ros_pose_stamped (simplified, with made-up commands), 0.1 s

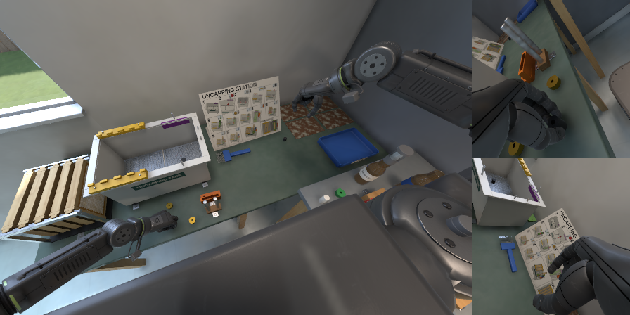R 424 -358 367, 0 0 -100, 82 58 0, 21, tips 13 16 105, 13 63 105, 5 36 62, -8 34 55, -18 33 50. L 312 193 20, 0 1 -100, -26 97 0, 10, tips 13 -29 104, 20 -52 106, 5 -51 105, -9 -34 52, -18 -33 47. Base. Head -19 57. Camera 118 -24 715, 51 -18 -84, -33 -94 0
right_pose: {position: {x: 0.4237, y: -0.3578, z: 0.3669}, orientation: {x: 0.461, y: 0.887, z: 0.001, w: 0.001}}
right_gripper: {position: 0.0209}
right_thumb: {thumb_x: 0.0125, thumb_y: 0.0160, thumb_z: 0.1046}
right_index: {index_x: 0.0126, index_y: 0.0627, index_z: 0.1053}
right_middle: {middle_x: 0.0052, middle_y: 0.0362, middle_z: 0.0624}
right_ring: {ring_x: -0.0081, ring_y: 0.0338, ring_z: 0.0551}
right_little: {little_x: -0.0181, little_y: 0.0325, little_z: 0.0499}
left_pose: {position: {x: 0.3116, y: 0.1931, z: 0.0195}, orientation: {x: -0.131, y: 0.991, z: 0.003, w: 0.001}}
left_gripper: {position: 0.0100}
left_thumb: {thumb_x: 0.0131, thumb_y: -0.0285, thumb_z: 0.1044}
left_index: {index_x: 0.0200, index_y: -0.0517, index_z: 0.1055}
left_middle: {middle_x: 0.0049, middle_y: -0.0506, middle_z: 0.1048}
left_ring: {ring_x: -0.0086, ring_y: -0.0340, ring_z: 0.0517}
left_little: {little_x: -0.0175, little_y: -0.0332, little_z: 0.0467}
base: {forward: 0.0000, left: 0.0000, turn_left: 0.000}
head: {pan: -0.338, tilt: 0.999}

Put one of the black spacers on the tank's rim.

right_pose: {position: {x: 0.4234, y: -0.3577, z: 0.3671}, orientation: {x: 0.461, y: 0.887, z: 0.001, w: 0.001}}
right_thumb: {thumb_x: 0.0127, thumb_y: 0.0156, thumb_z: 0.1045}
right_index: {index_x: 0.0126, index_y: 0.0632, index_z: 0.1053}
right_middle: {middle_x: 0.0052, middle_y: 0.0364, middle_z: 0.0618}
right_ring: {ring_x: -0.0081, ring_y: 0.0338, ring_z: 0.0552}
right_little: {little_x: -0.0180, little_y: 0.0325, little_z: 0.0499}
left_pose: {position: {x: 0.3111, y: 0.1927, z: 0.0347}, orientation: {x: -0.131, y: 0.991, z: 0.001, w: 0.000}}
left_gripper: {position: 0.0000}
left_thumb: {thumb_x: 0.0146, thumb_y: -0.0431, thumb_z: 0.0994}
left_index: {index_x: 0.0184, index_y: -0.0429, index_z: 0.1025}
left_middle: {middle_x: 0.0047, middle_y: -0.0445, middle_z: 0.1023}
left_ring: {ring_x: -0.0083, ring_y: -0.0341, ring_z: 0.0501}
left_little: {little_x: -0.0175, little_y: -0.0332, little_z: 0.0454}
head: {pan: -0.336, tilt: 0.999}
